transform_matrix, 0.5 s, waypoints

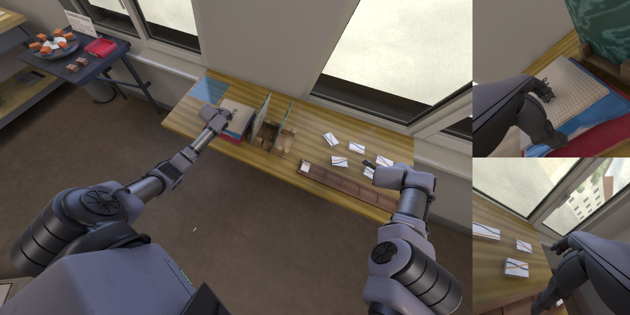R 808 -287 151, 24 -27 -93, 88 -34 32, 96, tips 15 -12 123, 26 105 124, 5 106 125, -16 106 122, -40 102 103. L 573 473 54, 2 1 -100, -95 -30 -3, 74, tips 15 -2 125, 25 -92 125, 5 -90 125, -11 -40 66, -27 -38 59. Base. Camera 205 42 797, 31 29 -91, 68 -73 0
right matrix: 0.403 0.884 0.238 0.808 0.902 -0.340 -0.266 -0.287 -0.154 0.322 -0.934 0.151; gripper: 0.096; thumb: 0.015 -0.012 0.123; index: 0.026 0.105 0.124; middle: 0.005 0.106 0.125; ring: -0.016 0.106 0.122; little: -0.040 0.102 0.103
left matrix: 0.297 -0.955 0.024 0.573 -0.955 -0.297 0.011 0.473 -0.003 -0.026 -1.000 0.054; gripper: 0.074; thumb: 0.015 -0.002 0.125; index: 0.025 -0.092 0.125; middle: 0.005 -0.090 0.125; ring: -0.011 -0.040 0.066; little: -0.027 -0.038 0.059
base: 0.000 0.000 0.000

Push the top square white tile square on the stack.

right matrix: 0.403 0.884 0.237 0.806 0.902 -0.340 -0.267 -0.288 -0.155 0.321 -0.934 0.150
left matrix: 0.298 -0.955 0.009 0.575 -0.955 -0.298 0.004 0.470 -0.001 -0.009 -1.000 0.059; gripper: 0.072; middle: 0.005 -0.086 0.126; little: -0.027 -0.038 0.060
